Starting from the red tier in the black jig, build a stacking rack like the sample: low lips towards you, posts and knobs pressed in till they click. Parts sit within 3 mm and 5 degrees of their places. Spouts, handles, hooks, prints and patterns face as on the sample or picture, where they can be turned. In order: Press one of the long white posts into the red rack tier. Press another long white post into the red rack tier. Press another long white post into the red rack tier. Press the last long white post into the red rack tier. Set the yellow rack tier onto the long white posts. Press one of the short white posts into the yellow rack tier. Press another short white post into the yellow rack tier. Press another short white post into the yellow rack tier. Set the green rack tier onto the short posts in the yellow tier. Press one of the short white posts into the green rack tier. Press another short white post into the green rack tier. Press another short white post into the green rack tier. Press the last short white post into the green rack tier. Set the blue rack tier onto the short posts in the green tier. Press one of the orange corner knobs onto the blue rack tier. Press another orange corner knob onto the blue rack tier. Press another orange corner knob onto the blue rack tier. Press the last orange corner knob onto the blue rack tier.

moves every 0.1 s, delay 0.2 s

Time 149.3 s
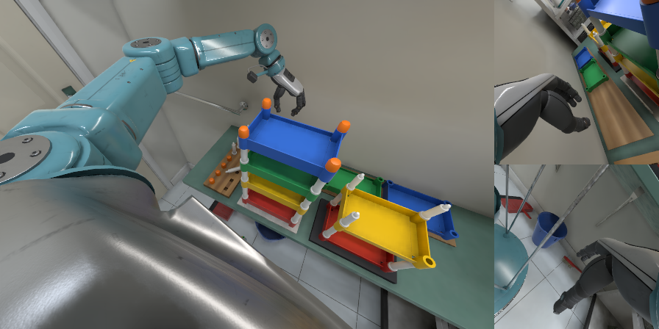C553 R559715215506600501527498596096t515488623i521606624m504606625e563603161 L532592377505599509407501536037t515479624i521427625m504428625e449542345 E538553

L464536495504518498500
L464536492504518498500
L464536489504518497500
L465534487504517497500
L466533485504518497500
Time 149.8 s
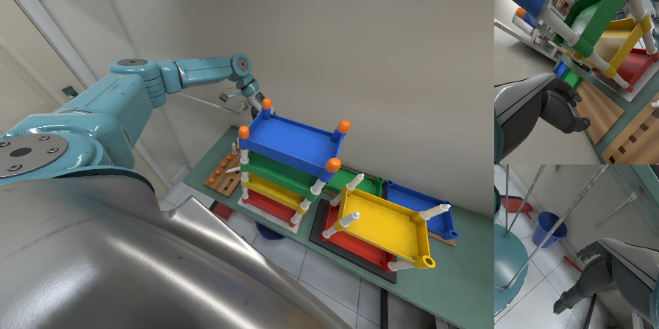C553 R559715215506600501527498596096t515488623i521606624m504606625e563603161 L515608375511598513422501562037t515479624i521427625m504428625e439549343 E538553

L468531483503518496500
L469530480503518496500
L470530479503518496500e483505492
L472528478502517496500
L475526479502516497500
